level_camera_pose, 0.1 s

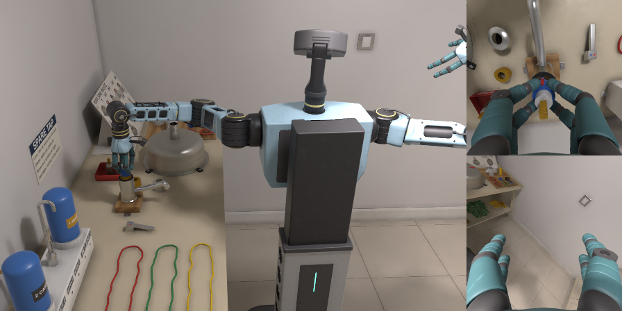R 731 456 1481, -34 53 77, 69 -42 59, 112, tips 19 -66 131, 19 66 131, -19 66 131, -19 -66 131. L -394 823 1362, -2 100 0, -10 0 -100, 8, tips 19 11 130, 19 -13 130, -19 -14 131, -19 13 130. Base. Camera 1808, 0 49 87, 100 0 0
R683614620466553577569458559112t500500500i500500500m500500500r500500500 L401706590498600500490500400008t500500500i500500500m500500500r500500500 B500500500

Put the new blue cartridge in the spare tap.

L401707590500600500490500400000t499490496i502517492m502513495r502488495
